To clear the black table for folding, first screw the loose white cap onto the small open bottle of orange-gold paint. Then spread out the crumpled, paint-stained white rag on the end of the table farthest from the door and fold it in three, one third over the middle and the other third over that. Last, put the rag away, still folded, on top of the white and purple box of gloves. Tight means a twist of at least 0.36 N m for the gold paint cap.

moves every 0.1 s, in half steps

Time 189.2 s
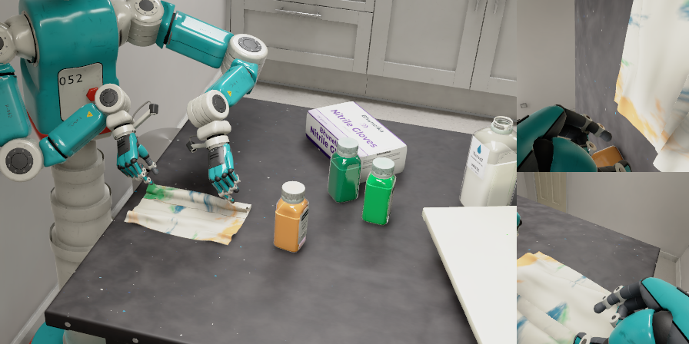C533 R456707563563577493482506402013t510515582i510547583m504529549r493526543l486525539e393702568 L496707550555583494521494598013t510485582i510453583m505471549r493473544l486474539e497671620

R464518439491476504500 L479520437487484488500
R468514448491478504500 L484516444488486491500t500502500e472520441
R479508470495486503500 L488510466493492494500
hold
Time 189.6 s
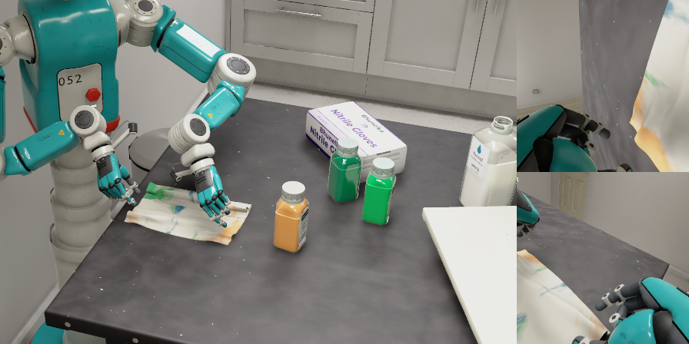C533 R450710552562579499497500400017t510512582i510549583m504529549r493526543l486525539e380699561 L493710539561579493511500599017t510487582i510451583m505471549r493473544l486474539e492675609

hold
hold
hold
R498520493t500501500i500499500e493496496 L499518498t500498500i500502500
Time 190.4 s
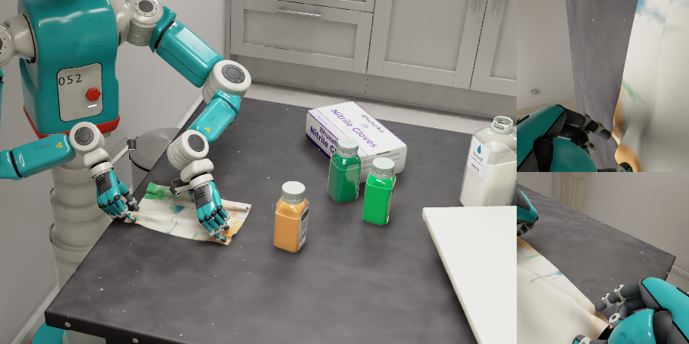C533 R450718550562579499498500400015t510513582i510549583m504529549r493526543l486525539e377699561 L493718537561579493511500599015t510486582i510452583m505471549r493473544l486474539e490679607

hold
hold
Rt499506500i500495500 Lt500496500i500505500
hold
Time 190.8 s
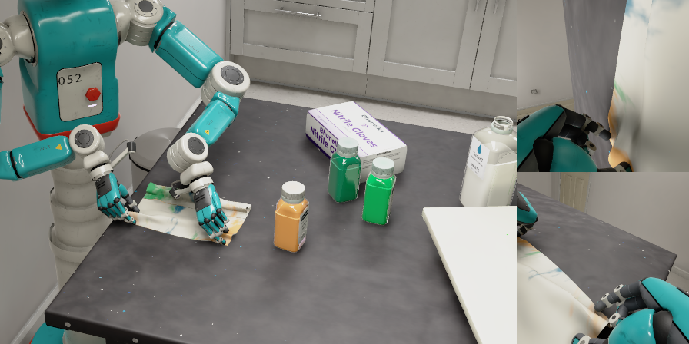C533 R450719550562579499498500400013t511515583i511547583m504529549r493526543l486525539e377699562 L492719537561579493511500599013t510485582i510453583m505471549r493473544l486474539e490679607

Lt500496500i500506500
Rt499506500i500494500 Lt500496500i501506500
Rt499506500 Lt500496500i501506500
Rt499506500i500494500 Li501506500
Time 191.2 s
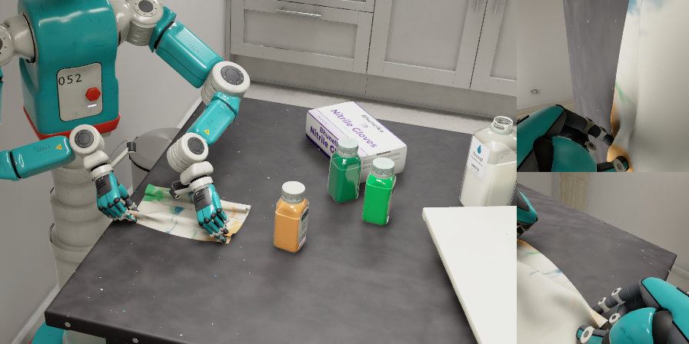C533 R450719550562579499498500400004t512521583i511541583m504529549r493526543l486525539e377699561 L492719537561579493511500599005t510480582i510459583m505471549r493473544l486474539e490679607

Rt498507499i500494499 Lt500496500i501507500
Rt498507500i500494500 Lt500496500i501507499
Rt498507500i500494500 Lt500496500i501508498
Rt498507499i500495499 Lt500496500i501507498
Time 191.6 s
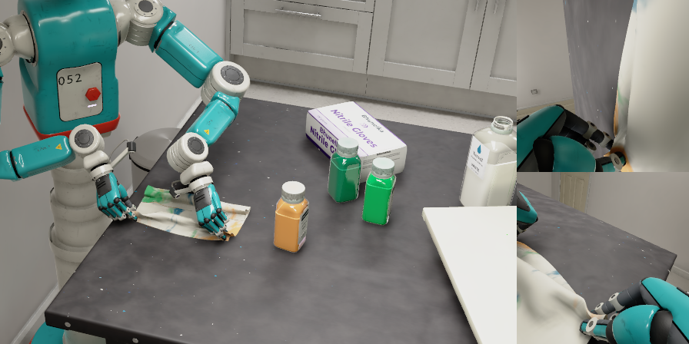C533 R450719550562579499498500400000t512526583i511537584m504529549r493526543l486525539e377699561 L492719537561579493511500599000t510477582i511466583m505471549r493473544l486474539e490679607

Rt498508498i501493498 Lt500495500
Rt499506499i501495499
Rt499512496i501491497m500500499 Lt500493500
Ri501490497m500500498r500500498l500500499 Lt501492499i501505498
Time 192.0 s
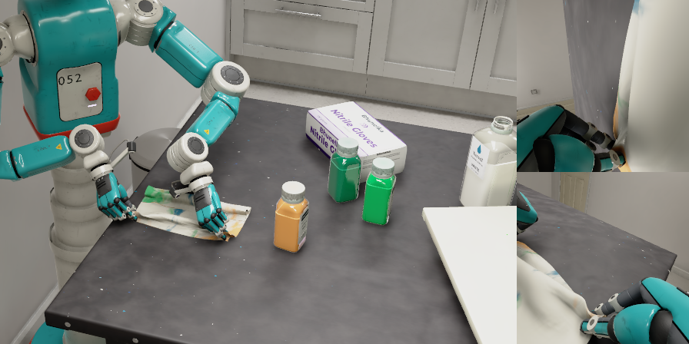C533 R450719550562579499498500400000t511527583i510537584m504529549r493526543l486525539e377699561 L492719537561579493511500599000t509476583i511465583m505471549r493473544l486474539e490679607

Rt499513496l500500498 Lt501491498
Rm500500498
Rm500500498r500500498 Lt502488496i502510496m500500499r500500499l500500499
Ri502490497m500500498l500501499 Lm500500498r500500498l500500498
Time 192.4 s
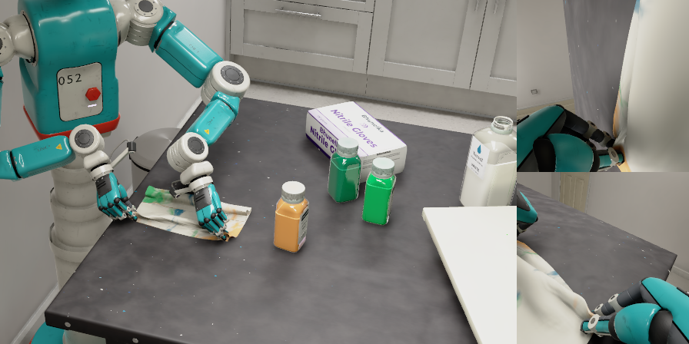C533 R450719550562579499498500400000t511527583i510537584m504529546r494526541l486526537e377699561 L493719537561579493511500599000t510474583i512465583m505471548r493473543l486474539e490679607

Rm500500498
Rr500501499 Lm500500498r500500498
Rt499513496i501489496l500500499 Lm500500498r500500498l501500499
Ll501500499
hold
Lm500500499r500499499l500500499
R498502499 L498502499
R494498490 L494500490
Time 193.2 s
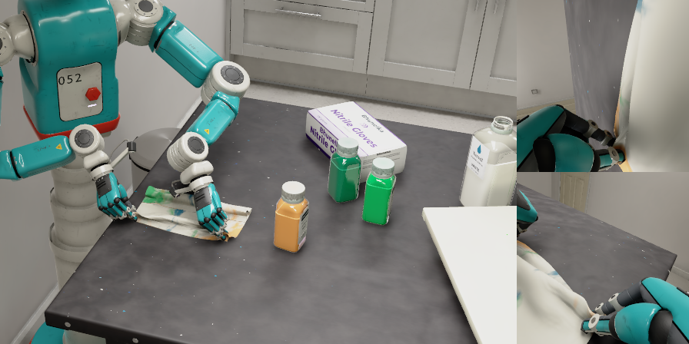C533 R450719550562579499498500400000t511527583i510537584m504529545r494527540l486526536e377699561 L493718537561579493511500599000t510475583i513465583m505471545r493473540l486474536e490679607

R491494477 L491496479
R489492470 L489494472
R487492470i502489497 L487494470t500489497i499509497
R484492465 L484494465
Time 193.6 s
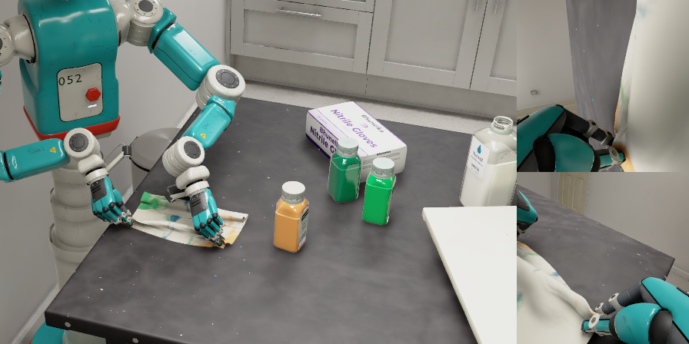C533 R448718544562579499497500400000t511528583i510538584m504529545r494527540l486526536e374697559 L491718531561579494511500599000t510474583i513465583m505471544r493472540l486474536e487679602

R484494457 L484494459
R483496452 L483496454
R483498452 L483496452
R483498454 L483498454i502509497
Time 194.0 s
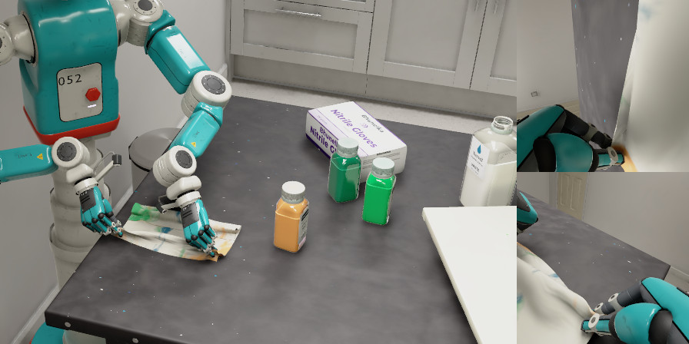C533 R445717535562579499498500400000t511527583i511537584m504529545r494527540l486526536e371694556 L488717522561579494511500599000t509475583i511465583m505471544r493472540l486474536e480678593

R484498459 L484498459
R490498477 L490498477
R496498493i502489496
Lm500500501
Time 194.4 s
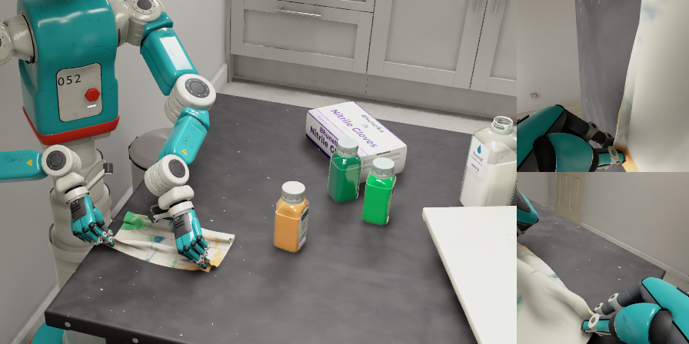C533 R443717528562579499498500400000t511527583i511537584m504529545r494527540l486526536e369692554 L485717515561579493511500599000t510475584i513465583m505471544r493472540l486474536e474677588

hold
hold
Ri500488496
R501500504 L500498506
L502496507
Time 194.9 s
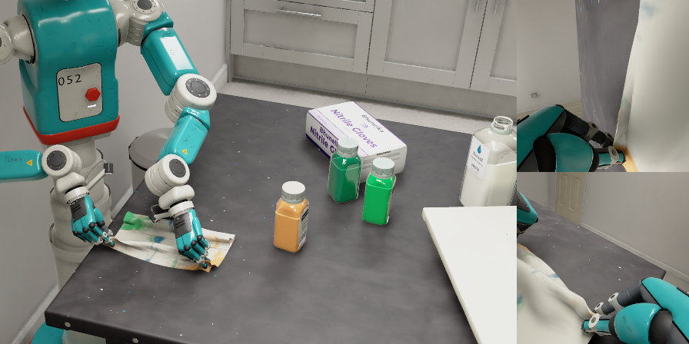C533 R443717529562579499498500400000t511527583i510537584m504529545r494527540l486526536e369692554 L486717516561579493511500599000t510475584i513465583m505471545r493472540l486474536e474677588

hold
hold
hold
R502490509482500504500e509500496 L499492510484500504500
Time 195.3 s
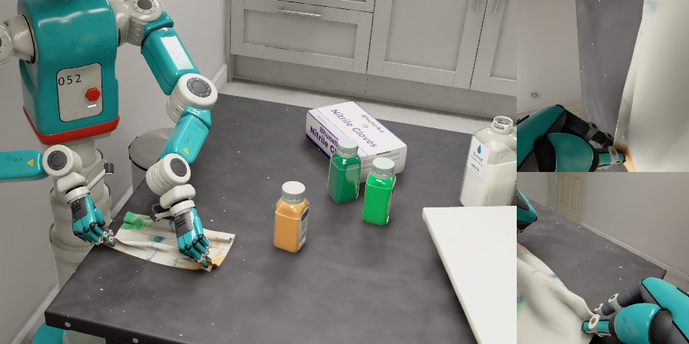C533 R443717529561579498497499400000t511527583i510537584m504529545r494527540l486526536e369692554 L486717516561579493511501599000t510475584i513465583m505471545r493472540l486474536e474677588

R505482514466500510500 L502484517468500510500
R506480518460500512500 L505480522462500513500
R505482520459500514500 L505480522460500512500
R505482520457500514500 L505482522462500511500
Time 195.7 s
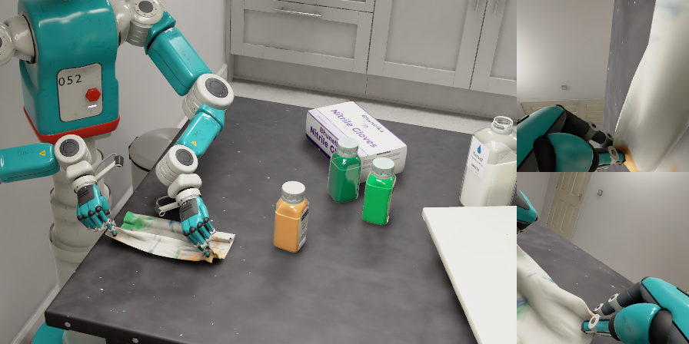C533 R444713532554580475499470405000t511527583i510537584m504529545r494527540l486526536e372694555 L487713519554579471510529595000t510475584i513465583m505471545r493472540l486474536e481681597

R505482520457500514500 L507484522464500511500
R505486522457500514500 L506484524468500510500
R506488524457500514500 L506484526471500509500
R507488527459500514500e526506505 L507488527470500511500
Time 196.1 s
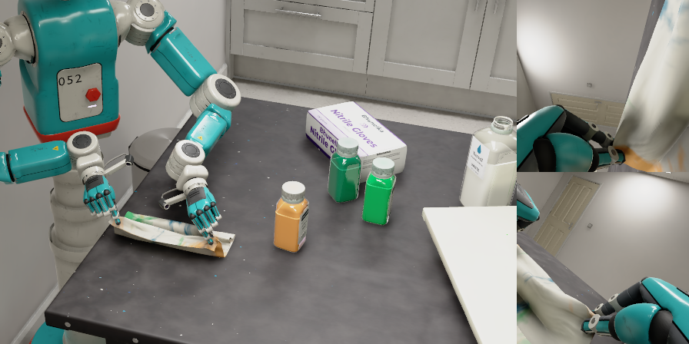C533 R445710535546574450504443418000t511527583i510537584m504529545r494527540l486526536e376696558 L488710523548574453506551586000t510475584i513465583m505471545r493472540l486474536e485686607

R507490527461500517500 L507490527470500513500
R507492527461498521500 L507492529470498519500
R507496527464496526500 L509496529471496523500e495520536
R507500527468496529500 L508500531472496528500
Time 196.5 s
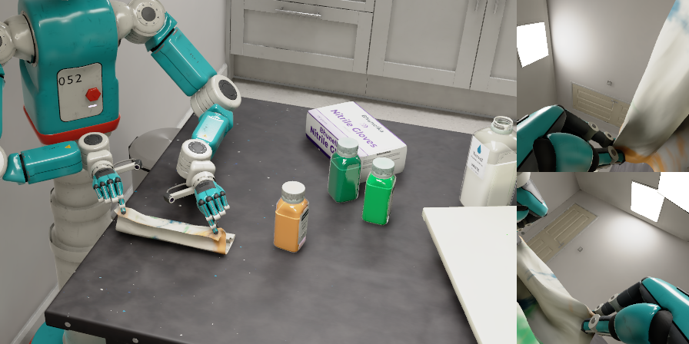C533 R447709540535565432516424437000t511527583i510537584m504529545r494527540l486526536e381698559 L490709529538569438496568573000t510474583i513465583m505471545r493472540l486474536e484691615

R507504527471496532500 L508502531473496532500
R507506529476494535500 L508506531474494535500
R509508527483494535500 L509508529478494538500
R508510525491496535500 L507512527482492539500
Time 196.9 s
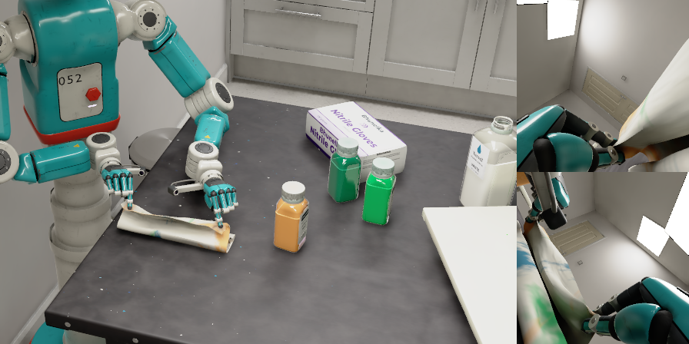C533 R449710546522560424538422450000t511527583i510537584m504529545r494527540l486526536e385698561 L492710535523566428474575560000t510474583i513465583m505471545r493472540l486474536e480696623

R507512522499498537500e524500502 L508514525484492539500
R507514522505498534500e524498502 L507514522486492538500
R506514518508500531500 L505512520491492535500
R503508511506500518500 L503508513494494521500
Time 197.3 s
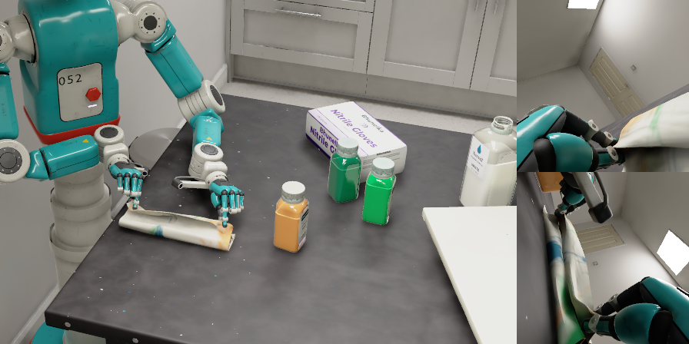C533 R450713550508567426555435448000t511527583i510537584m504529545r494527540l486526536e389699562 L493713539511564424451570552000t510474583i513465583m505471545r493472540l486474536e476700628

R498502506502500507500 L500502506498498508500
R498500501
hold
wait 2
R496498499 L496498499
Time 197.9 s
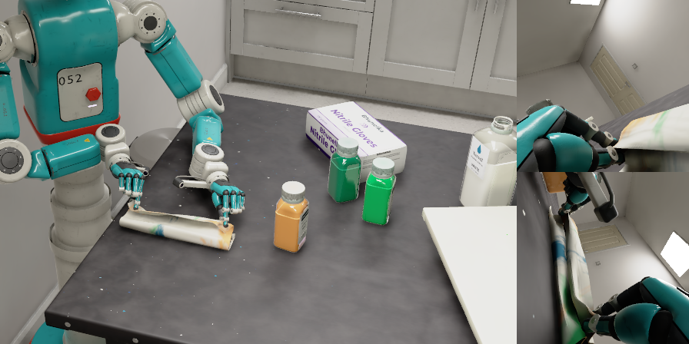C533 R450714550507567426556436447000t511527583i510537584m504529545r494527540l486526536e390699562 L494714539510564424450570552000t510474583i513465583m505471545r493472540l486474536e476700628

R494498498 L495498497
hold
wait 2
Rt499510497i501491497 Lt501491498i500507498r500500501l500500501
R498498499t499498500i500501500m500500501r500500501l500500501 Lt500502500i498497500m500500501r500501502
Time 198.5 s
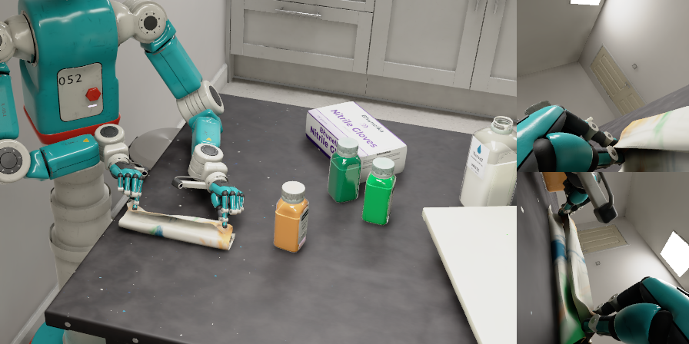C533 R450714550507567426556436447000t511528583i510538584m504529545r494527540l486526536e389699562 L493714539510564424450570552000t509475584i513465583m505471545r493473540l486474536e475700628

Rt499486500i500512500r500499502l500500502 Lt500513499i497485500m500500503l501501502
Rt499482499i499516499m500500504r500498503 Lt500517499i497481500m500500504r500501502l501501502
Rt500481498i500515498m500500501r500499502 Lt501516498i499483498r500501502
Rt500489499i500508499m500500501l500500501 Li499491499r500500501l500500501
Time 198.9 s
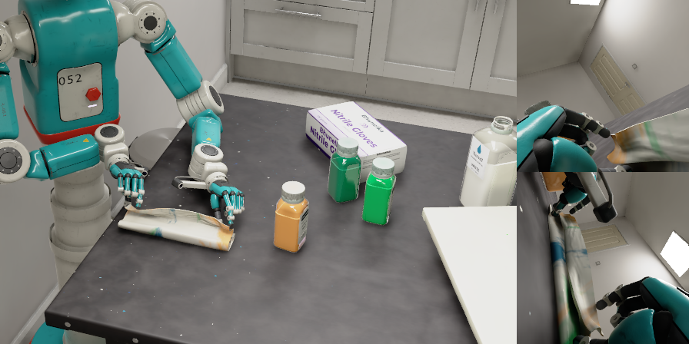C533 R450714550507567426556436447020t510511582i510552583m504529547r494526542l486526538e389699562 L493714539510564424450570552020t510490582i510448583m505471549r493474543l486475538e475700628

Rm500500502r500501501l500500502 Lt500504499i500497499r500500501
Lt500501500l500500501
hold
hold
R499498502 L498496499
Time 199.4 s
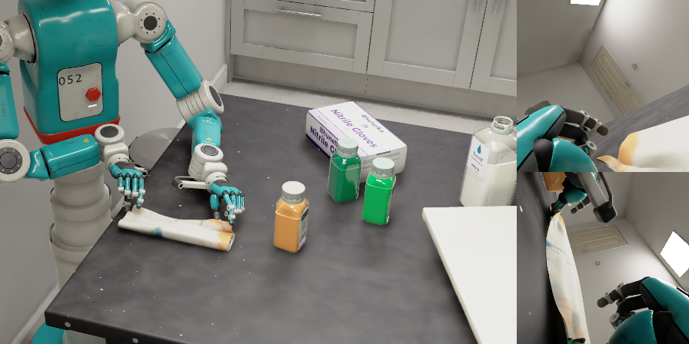C533 R450714550507567426556436447024t510507582i510554583m504529549r494527543l486526539e389699562 L493714539510564424450570552023t510492582i510446582m505471549r493474543l486475539e475700628

R500496500
R501494498 L501494498
R501494496 L503492497
R503492495 L503490497
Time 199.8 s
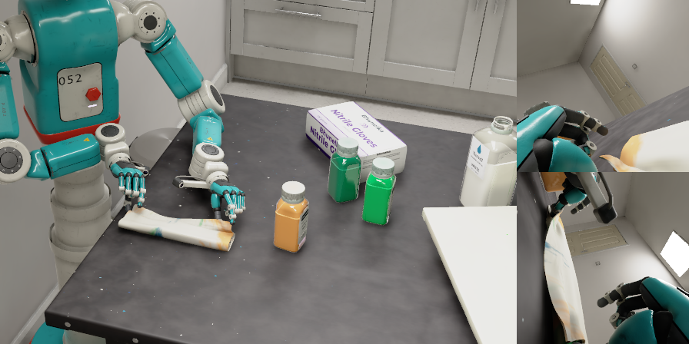C533 R451713549507567426556436447024t510507582i510554583m504529549r494527543l486526539e390698561 L494713538510564424450570552023t510492582i510446582m505471549r493474543l486475539e476699627

R505492495 L503490497
R503492495 L503492495
R503492495 L503492495
R503494497 L503492497
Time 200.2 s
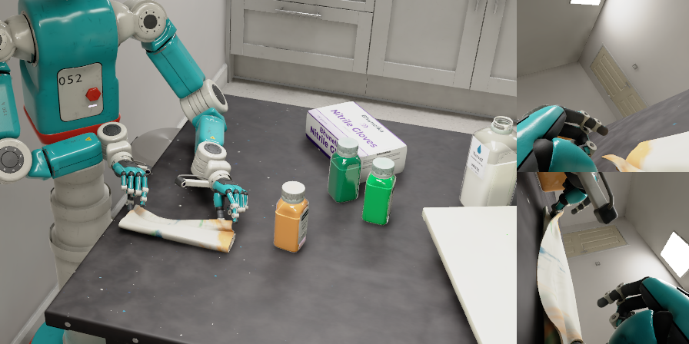C533 R452711548507567426556436447024t510507582i510554583m504529549r494527543l486526539e391698561 L495711537510564424450570552023t510492582i510446582m505471549r493474543l486475539e478698626

R501494498 L501492498
L500494500
R498498499
hold
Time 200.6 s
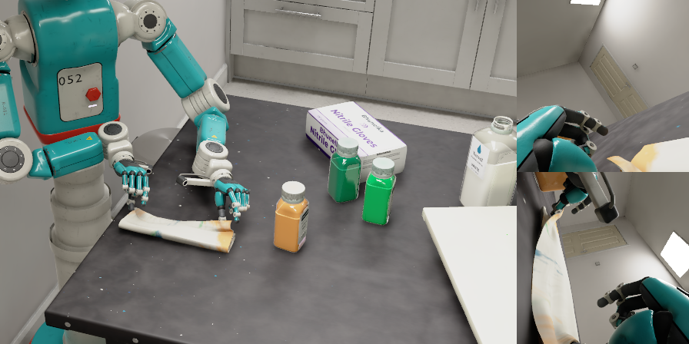C533 R453711547507567426556436447024t510507582i510554583m504529549r494527543l486526539e391698561 L496711536510564424450570552023t510492582i510446582m505471549r493474543l486475539e478698626

hold
hold
R502498515 L500498515
R506496531 L505496528
R509488537 L509488536
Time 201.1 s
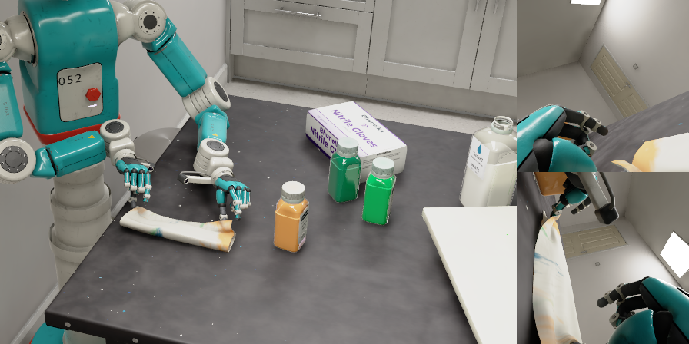C533 R454710550507567426556436447024t510507582i510554583m504529549r494527543l486526539e393698562 L496710539510564424450570552023t510492582i510446582m505471549r493474543l486475539e479698628

R508478533e516512525 L510476534
R506462524e509514529 L506462526
R502452517e511508520 L501452519
R500466508e509500506 L499466510
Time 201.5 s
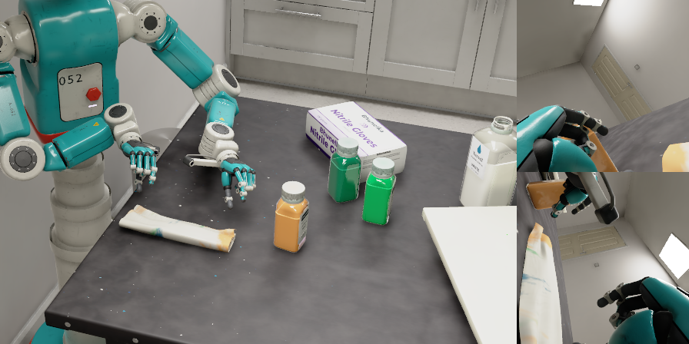C533 R455704556507567426556436447024t510507582i510554583m504529549r494527543l486526539e396700567 L498703545510564424450570552023t510492582i510446582m505471549r493474543l486475539e484693634

L497486503
hold
R496498501
hold
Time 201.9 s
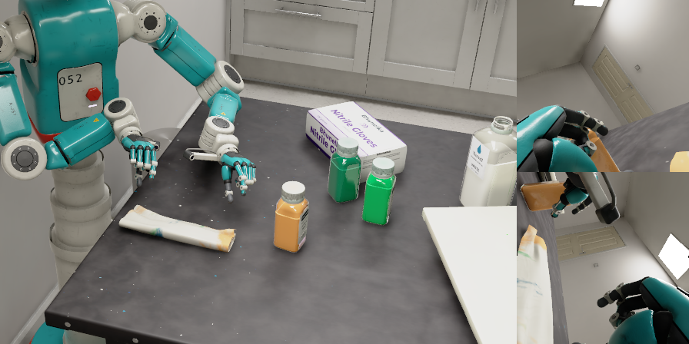C533 R455702556507567426556436447024t510507582i510554583m504529549r494527543l486526539e396700567 L498702545510564424450570552023t510492582i510446582m505471549r493474543l486475539e485692634

hold
R486494482517504490500 L494498492515486506500
R474488464537508479500 L487498486532474511500
R467486454546510473500 L482500483544468514500
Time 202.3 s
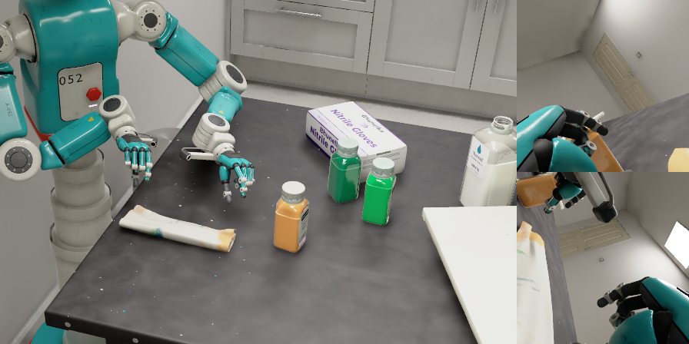C533 R453701552510575435550440438024t510507582i510554583m504529549r494527543l486526539e393700566 L497702543514572432443562554023t510492582i510446582m505471549r493474543l486475539e487690631

R465486452546510473500 L479502484546468514500
R465488452546510473500 L479502484546468514500e494494422
R465488454548510473500 L482502483546468512500
R465486454548510473500 L484502483546466512500
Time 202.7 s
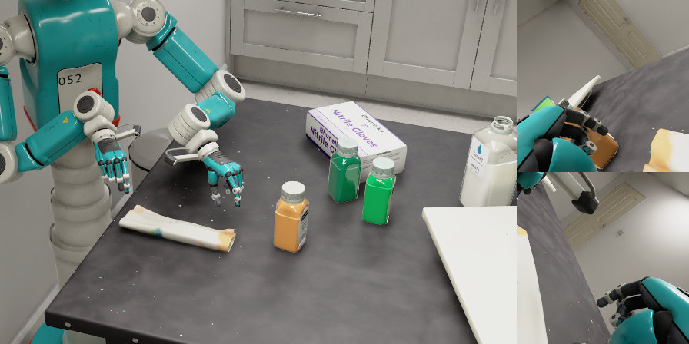C533 R447699543523590463534457417024t510507582i510554583m504529549r494527543l486526539e385701564 L494703540518591463425537555023t510492582i510446582m505471549r493474543l486475539e486689615

R465488452546510475500 L484502483546466514500
R465488452546510475500e471490484 L484502483546466514500
R467488454548510473500 L484502483544468514500
R466488456546510473500 L483504485542468513500
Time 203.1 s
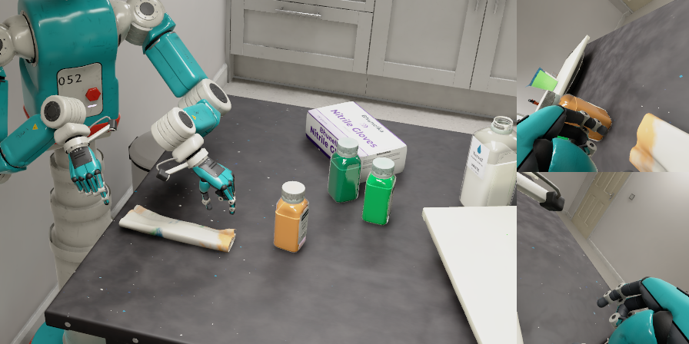C533 R440697533539592493522483404024t510507582i510554583m504529549r494527543l486526539e379699561 L491704537513599500411512543023t510492582i510446582m505471549r493474543l486475539e479684597

R469490461541508476500 L485504488539470510500
R481494477524506486500 L491500494525482507500
R494498492510502494500
hold
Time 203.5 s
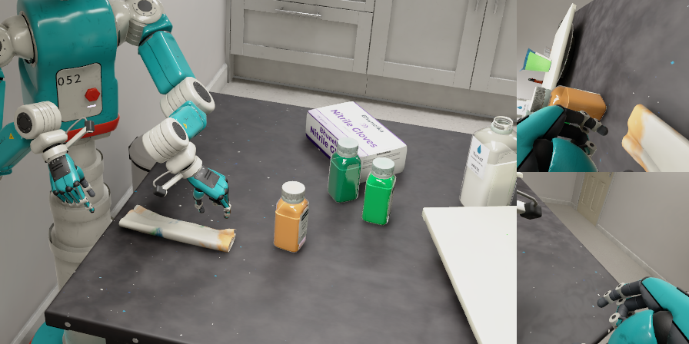C533 R436695528550586508517500401024t510507582i510554583m504529549r494527543l486526539e377698561 L488705535507598520405500532023t510492582i510446582m505471549r493474543l486475539e472678588

hold
L499500504
hold
L499500504
R501500504 L500500506
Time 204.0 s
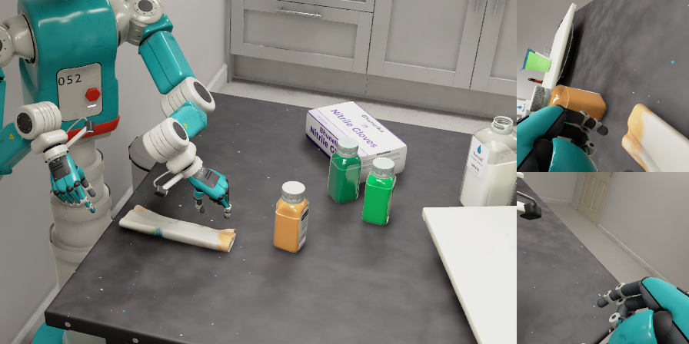C533 R436695528550586509517500401024t510507582i510554583m504529549r494527543l486526539e377698561 L488705536507598520405500532023t510492582i510446582m505471549r493474543l486475539e473679588

hold
hold
hold
L499518502
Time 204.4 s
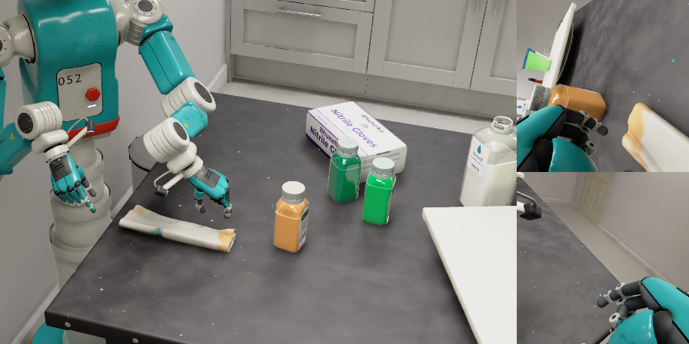C533 R436696528550586509517500401024t510507582i510554583m504529549r494527543l486526539e377699561 L489706536507598519405500532023t510492582i510446582m505471549r493474543l486475539e473679588

L498538501
L496542501
L497536503500500500500
L499528504
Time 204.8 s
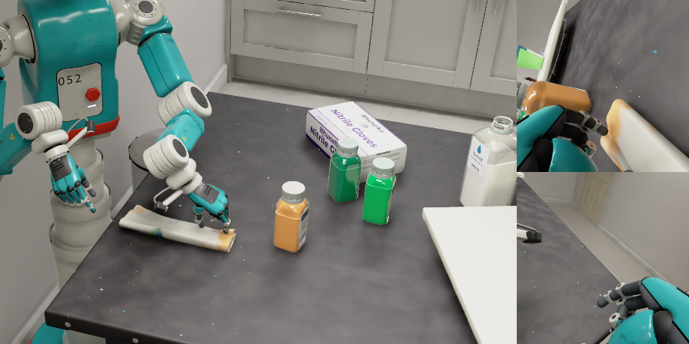C533 R436696528550586509517500401024t510507582i510554583m504529549r494527543l486526539e377699561 L488714536507598520405500532023t510492582i510446582m505471549r493474543l486475539e471681589

L499524504
L499522504
L499520504t500496500i500504500
L495512503t500494500i500506500m500500499
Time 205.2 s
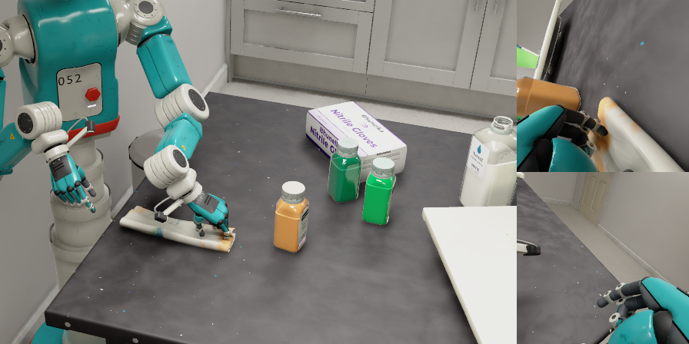C533 R436696528550586508517500401024t510507582i510554583m504529549r494527543l486526539e377699561 L488718536507598520405500532022t509491582i509447582m505471549r493474543l486475539e470683589

L493504504t500492499i501508500m500500498r500500498l500500499
L492504506t501492499l501500498
L494504507t501493499i501508499m500500498
L492504506t501494499i501508499m500500498r500500498l501500498
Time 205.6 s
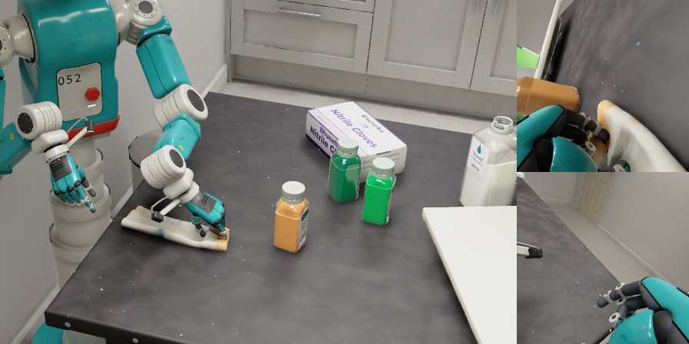C533 R436696528550586509517500401024t510507582i510554583m504529549r494527543l486526539e377699561 L487718536507598519405501532012t510484581i509452582m505471547r493474541l486475538e469683589

L492502506
L492502506t501496500i501506500m500500498
L494502507t501497500m500500498r500499499l500499499
L494502507t501497500i501505500
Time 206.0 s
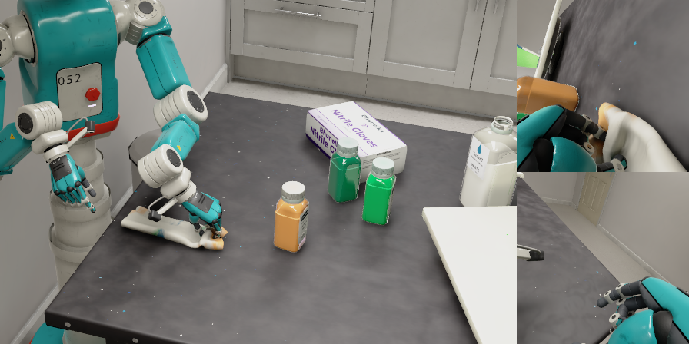C533 R436696528550586509517500401024t510507582i510554583m504529549r494527543l486526539e377699561 L486718536507598519405501532006t510480581i510456582m505471545r494473540l486474536e469684589

Lt500497499i501505499
L495504505t500497499i501505499r500499499
L495504505t500497499i501505499
L495502505t500498500
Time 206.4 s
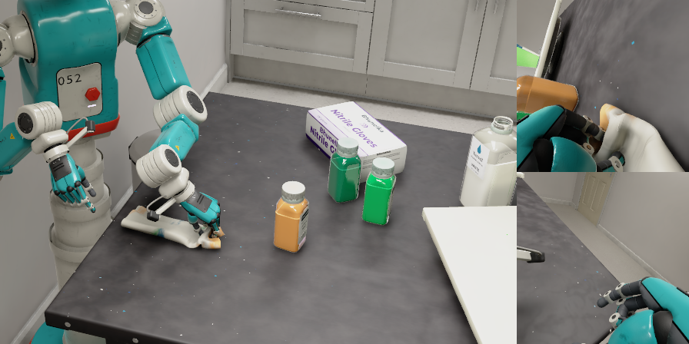C533 R436696528550586509517500401024t510507582i510554583m504529549r494527543l486526539e377699561 L485719536507598519405501532002t510477580i510460581m505471544r494472539l486474536e469684589

hold
L497502505t500498500
L497500505
L494486507i500503500
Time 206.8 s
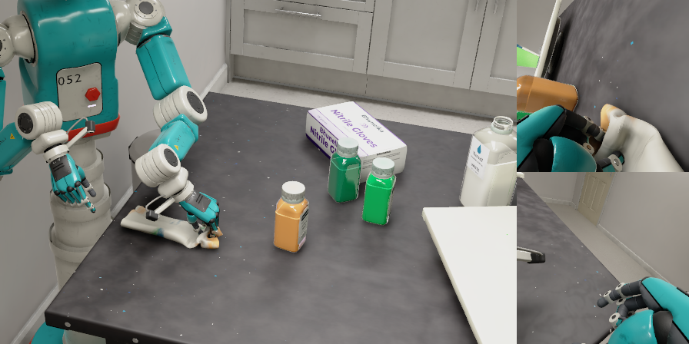C533 R436696528550586509517500401024t510507582i510554583m504529549r494527543l486526539e377699561 L484718536507598520405500532000t510476581i511461581m505471544r494472539l486474536e469684589

L492470506t500498500
L490458506t500498500
L490456508t500497499i500503499
L490458508t500497499
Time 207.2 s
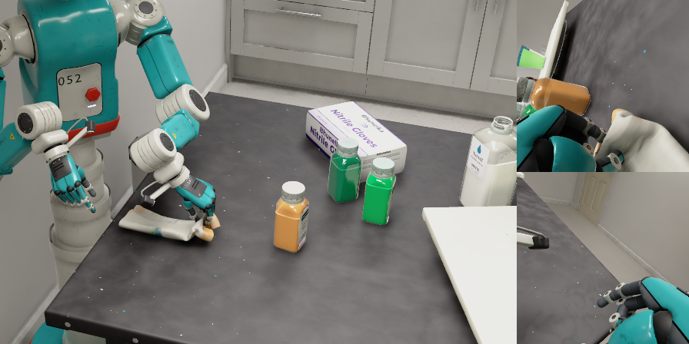C533 R436696528550586509517500401024t510507582i510554583m504529549r494527543l486526539e377699561 L482710537507598520405500532000t510475581i511462581m505471544r494472539l486474536e470683589

L492462506t500497499i500503499
L495476505
hold
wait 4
L501496502
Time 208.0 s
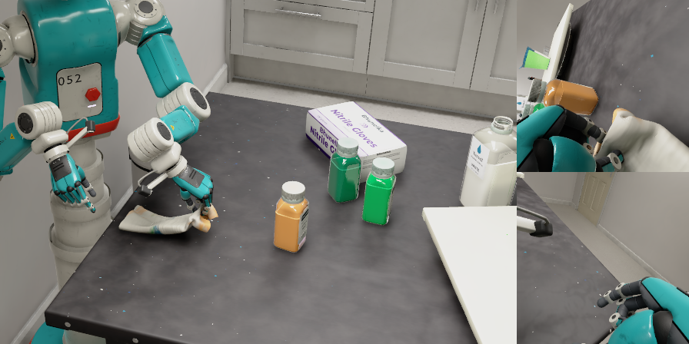C533 R436696528550586509517500401024t510507582i510554583m504529549r494527543l486526539e377699561 L482706538507598520405500532000t510475581i511463581m505471544r494472539l486474536e470682589

hold
hold
hold
hold
L490472508500502500500e520474495
